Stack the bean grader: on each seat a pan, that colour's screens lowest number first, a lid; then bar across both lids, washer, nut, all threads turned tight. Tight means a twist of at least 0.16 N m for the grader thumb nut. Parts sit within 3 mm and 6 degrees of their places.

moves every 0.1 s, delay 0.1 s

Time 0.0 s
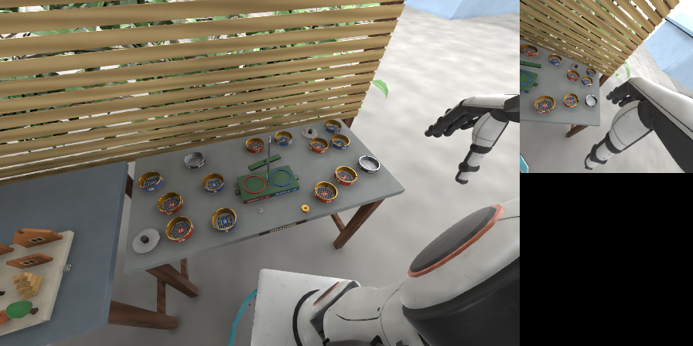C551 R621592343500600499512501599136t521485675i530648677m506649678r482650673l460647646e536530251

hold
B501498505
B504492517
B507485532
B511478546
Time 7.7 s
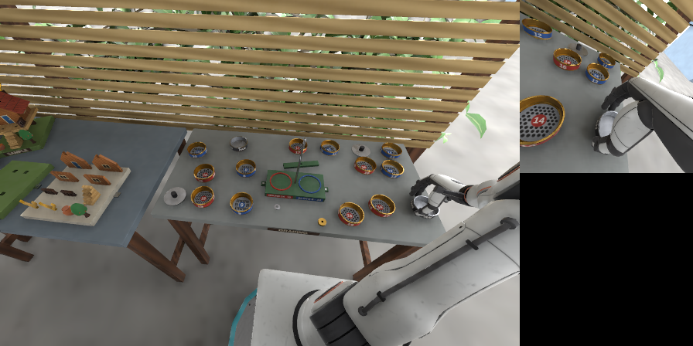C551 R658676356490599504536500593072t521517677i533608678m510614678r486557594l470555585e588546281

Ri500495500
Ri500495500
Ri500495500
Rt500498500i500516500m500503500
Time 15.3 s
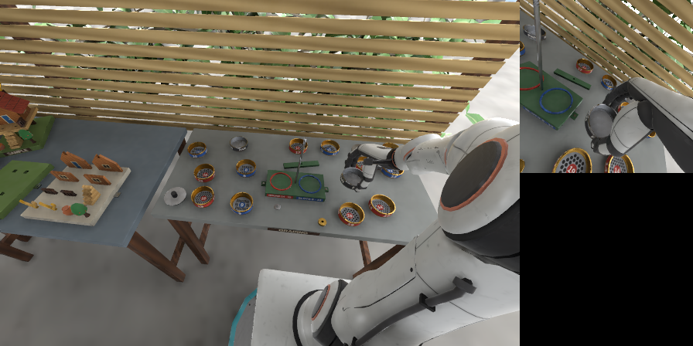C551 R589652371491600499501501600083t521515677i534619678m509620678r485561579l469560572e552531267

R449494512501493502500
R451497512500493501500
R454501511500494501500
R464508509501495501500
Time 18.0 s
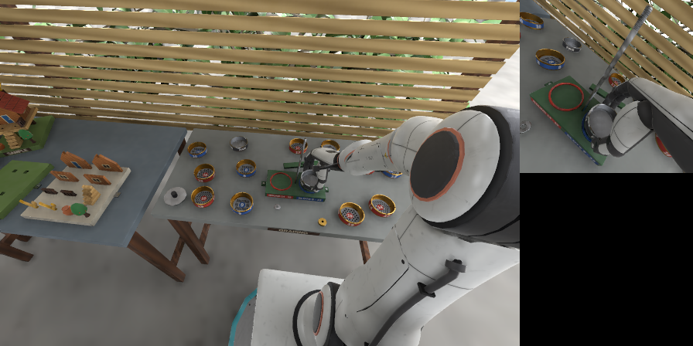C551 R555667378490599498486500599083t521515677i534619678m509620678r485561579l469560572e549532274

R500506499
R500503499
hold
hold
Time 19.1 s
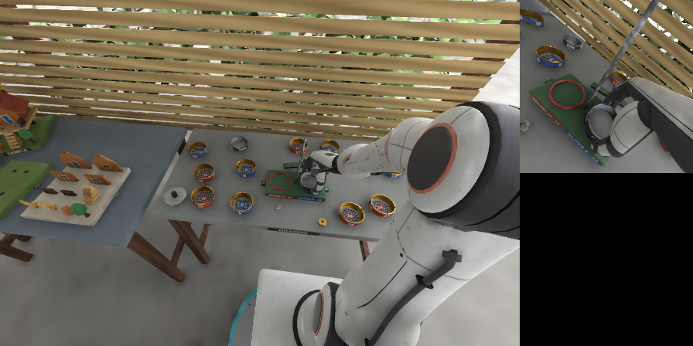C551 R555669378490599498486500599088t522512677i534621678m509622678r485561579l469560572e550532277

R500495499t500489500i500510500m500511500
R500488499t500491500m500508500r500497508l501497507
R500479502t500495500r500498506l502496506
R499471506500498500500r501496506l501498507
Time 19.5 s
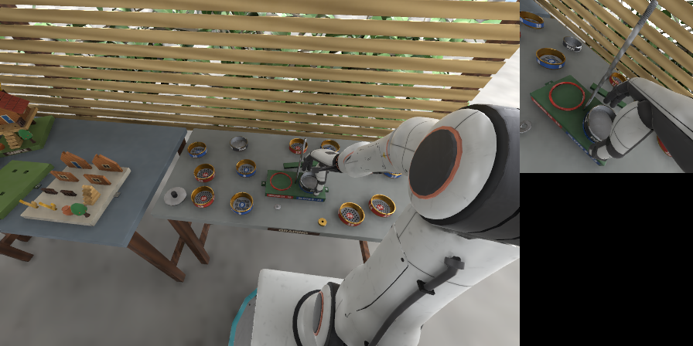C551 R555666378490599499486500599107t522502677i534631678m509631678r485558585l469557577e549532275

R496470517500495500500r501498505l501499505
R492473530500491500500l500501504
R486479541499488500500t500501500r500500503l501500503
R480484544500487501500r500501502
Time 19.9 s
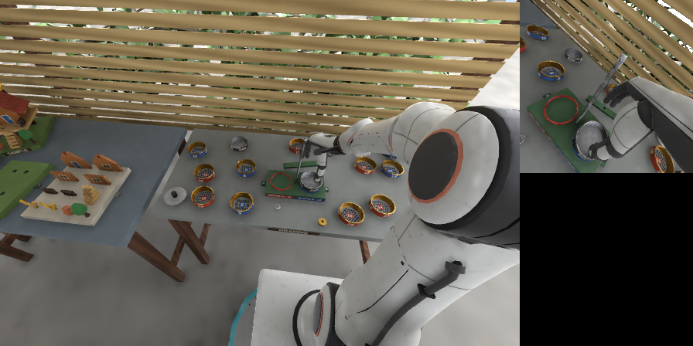C551 R552654388490600498476500597108t522501677i534631678m509631678r486556591l469556583e549532274

R473488543501487501500r499501502
R466491539501488501500
R459497531501490500500
R453503522501492501500
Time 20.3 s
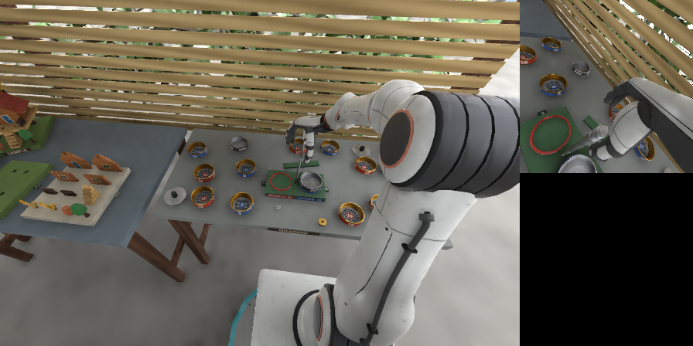C551 R539650406491599494458501591108t522502677i534631678m509631678r486557593l470556585e550536289

R450507513502494501500
R449509507502495501500
R447512503502496501500
R448514499501496501500
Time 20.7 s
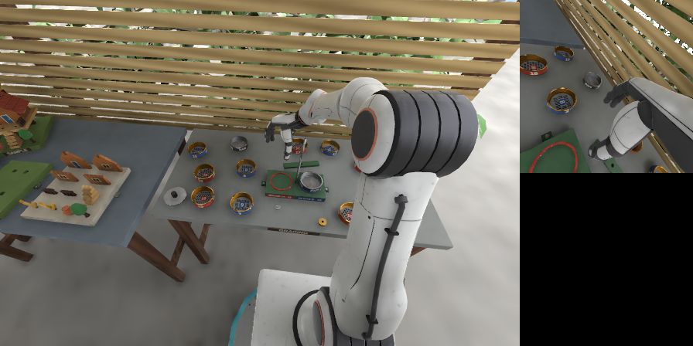C551 R518654411492599494450501586108t522502677i534631678m509631678r486557593l470556585e545540297

R451516493501496501500r500500501
R452517489501497501500
R456518486501498501500
R463516487
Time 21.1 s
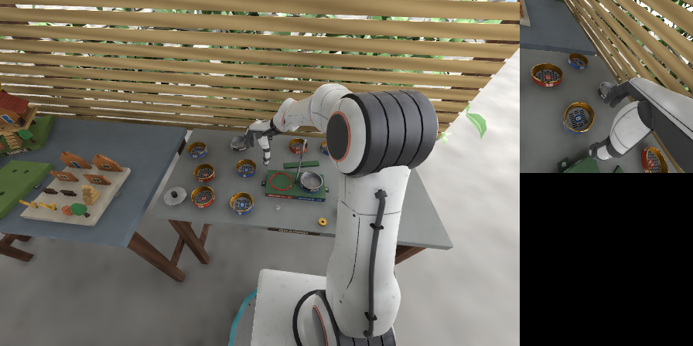C551 R496661409492600494445501584108t522502677i534631678m509631678r486557594l470555585e538542301

R474511490501499501500
R483506492
R492502496
R497500497
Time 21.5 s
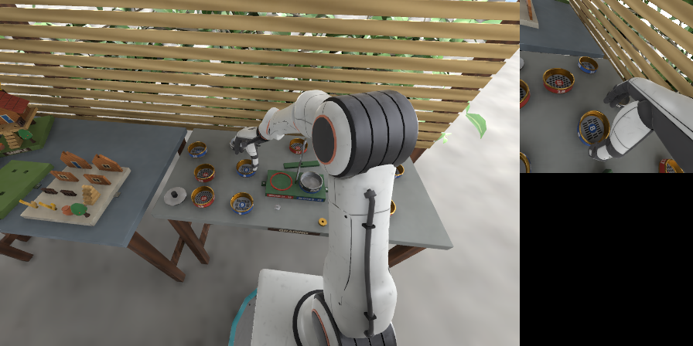C551 R486666405492600494444500583108t522502677i534631678m509631678r486557594l470555585e533543301

hold
hold
hold
R501499499
hold
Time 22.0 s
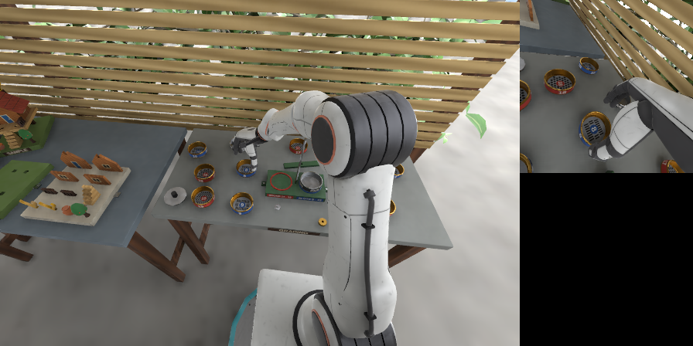C551 R485666405492599494444500583108t522502677i534631678m509631678r486557594l470555585e533543301

R502499499
hold
hold
R500500498t500501500i499499500m500499500
R501506497t500505500i499495500m500495500
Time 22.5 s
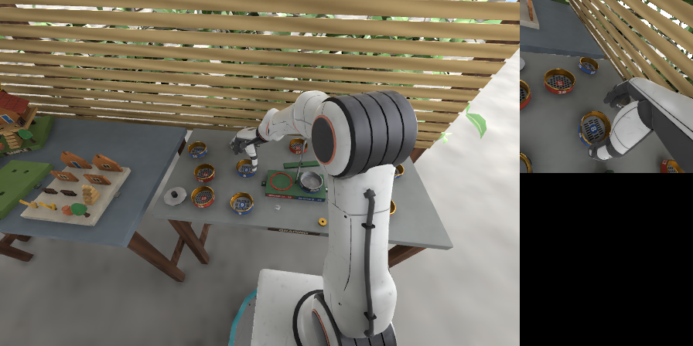C551 R486666405492599494444500583108t522502677i534631678m509631678r486557594l470555585e533543301

R502513495
R502519495t500505500i500495500m500495500
R501520497t500505500i500495500m500495500
R501516498t500505500i500495500m500495500
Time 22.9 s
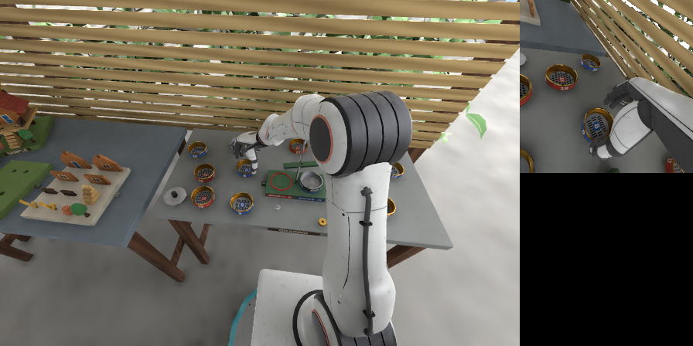C551 R486672404492599494444500583098t522507677i533626678m509626678r486557594l470555585e533544303

R501511498t499505500i500495500m500495500
Rt499505500i500495500m500495500
R501500499t500504500i500495500m500495500
Rt500504500i500498500m500498500
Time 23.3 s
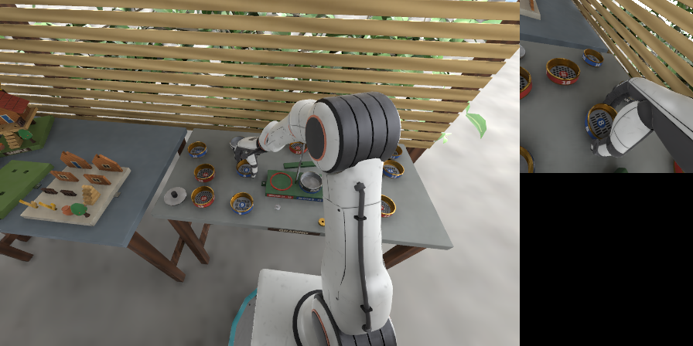C551 R486677403492599494444500583087t521512677i533620678m509621678r486557594l470555585e532546306

Rt501515499i500494500m500494499r500501497l500500497
Rt502526498i499489500m500489498r500500496l501500496
Rt502529497i499487499m500487498r500500496
R500498499t501530497i499484499m499485498r500500496l501501496
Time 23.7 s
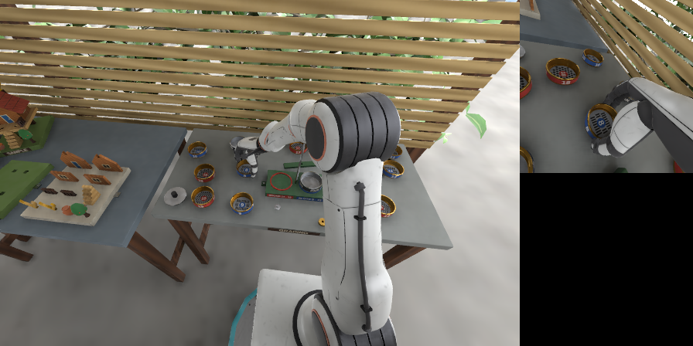C551 R486677403492599494444500583084t522514676i534619678m509619678r486557591l470556581e532546306

R501492499r500500496
R503483499r500501496l501501497
R512472502i499485499r500501496l500501497
R523464505500502500500
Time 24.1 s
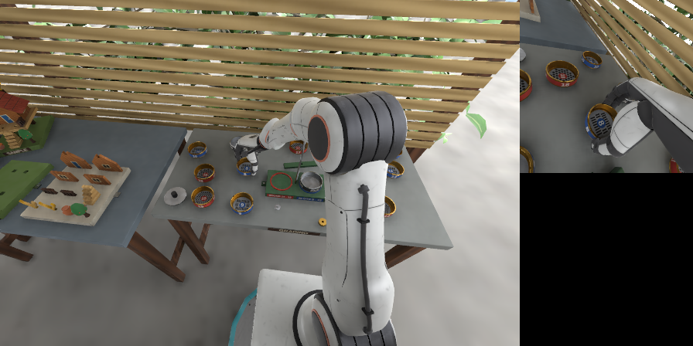C551 R487673403492599494444500583083t521514677i534618678m509619678r486557586l470557578e533545304

R534463507500503500500r500501496l500501497
R542465508500503500500
R548470507499503500500t502530497r500501497l500501497
R550474505499504500500
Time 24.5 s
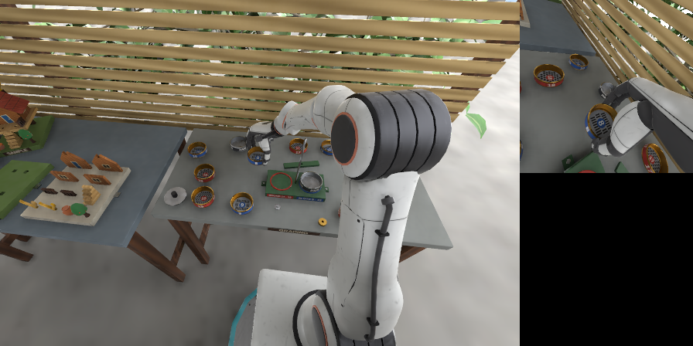C551 R502658407491599495448499585083t521514677i534618678m509619678r486558582l470558574e538540297

R553480501500505500500r499502498l500501498
R555487497500505500500
R556492493499505500500
R554495490499506499500r500502499
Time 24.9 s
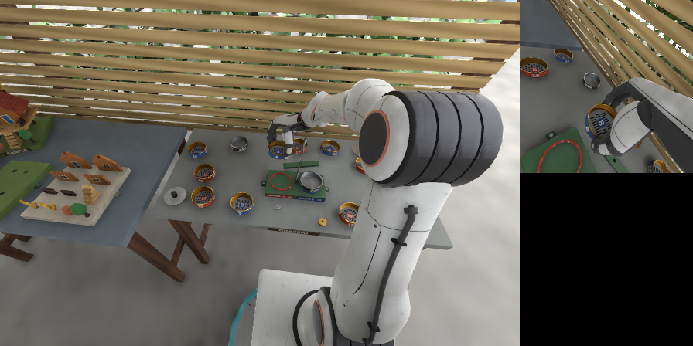C551 R525651407490599496454499589083t521514677i534618678m509619678r486560580l469559572e545538293

R553497485500508499500
R552498479500509499500
R547500472499509499500
R541502465499510499500
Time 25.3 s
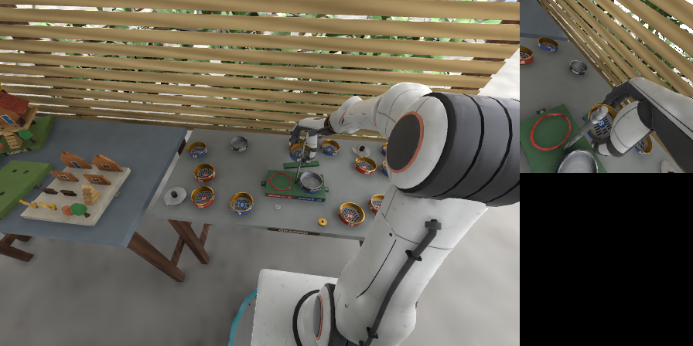C551 R547650400490599497465499594083t521514677i534618678m509619678r486561579l469559572e550535286

R529505460499511499500
R515508459499511499500
R502514464499509499500
R493517472499507499500
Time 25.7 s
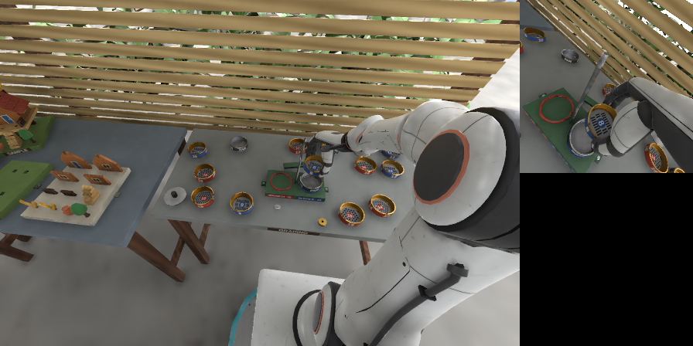C551 R557653384489599499481499598083t521514677i534618678m509619678r486561579l469559572e549532273

R492517483499505499500
R496514493
R500508498
hold
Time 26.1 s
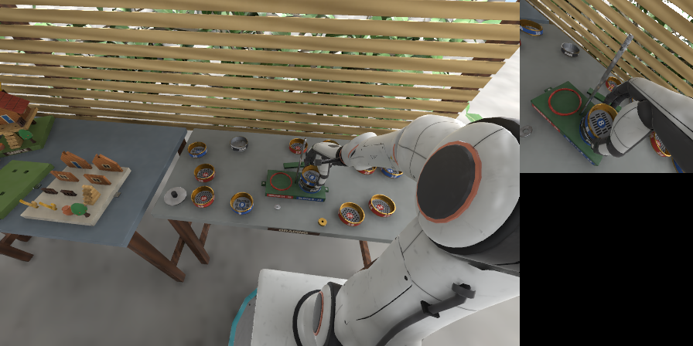C551 R555659378490599499487500599083t521514677i534618678m509619678r486561579l469559572e548531269

R500499500
hold
hold
R500504500
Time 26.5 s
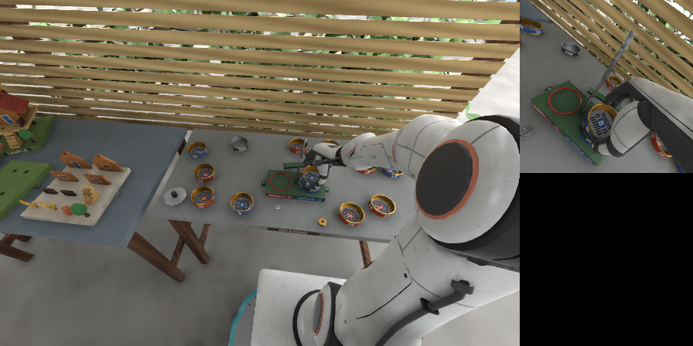C551 R555660378490599499486500599083t521514677i534618678m509619678r486561579l469559572e548531270

R500508500
R500509500
R500507499
hold
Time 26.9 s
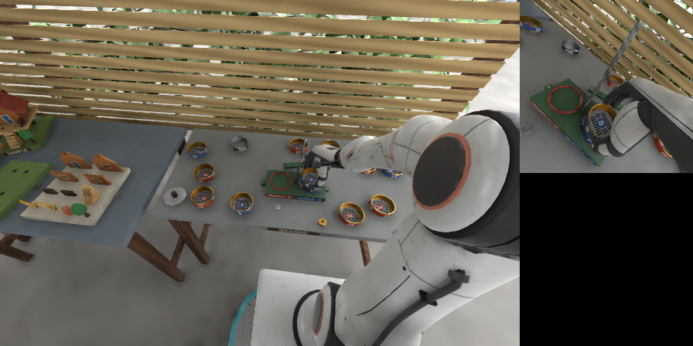C551 R555663378490599498486500599083t521514677i534618678m509619678r486561579l469559572e549531272

hold
R500502499
hold
Rt502523498i499489499m500489498
Rt501508500i500496500m500496500
R500501499t500499500i500501500m500501500
Rt500499500i500501500m500501500
Rt500499500i500502500m500502500
Rt500498500i500502500m500502500
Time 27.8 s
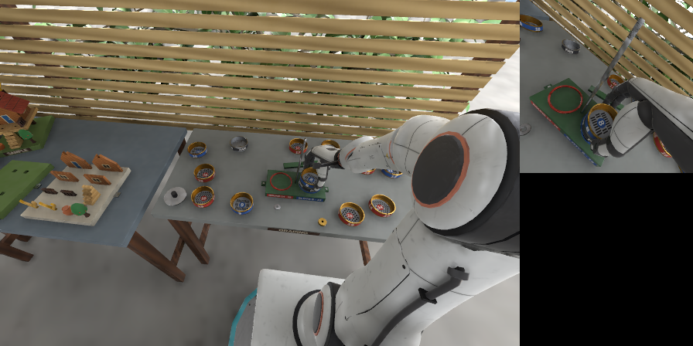C551 R555663379490599499486500599087t521512677i534620678m509621678r486561579l469559572e549531273

Rt500495500i500506500m500506500r500499502l500499502
Rt500490500i500510500m500510500
R500495499m500508500r500497508l500499506
R500489499t500495500r500498506l502496506
